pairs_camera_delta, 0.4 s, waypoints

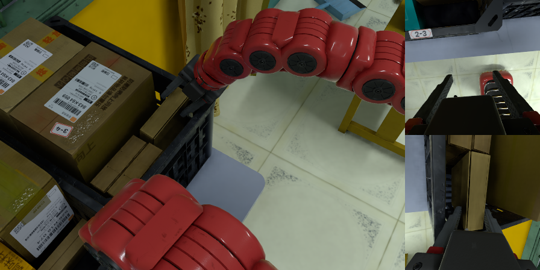R -54 -67 862, -48 30 83, -71 -68 -17, 44. L -70 218 595, 0 56 83, 55 -69 46, 80. Camera 889, 0 -56 -83

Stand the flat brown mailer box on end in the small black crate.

R: position x=-7 y=+2 z=+11 rotation rx=+1.6 ry=-1.9 rz=+1.4 grip=-1 | L: position x=+0 y=+0 z=+0 rotation rx=+0.0 ry=-0.1 rz=+0.0
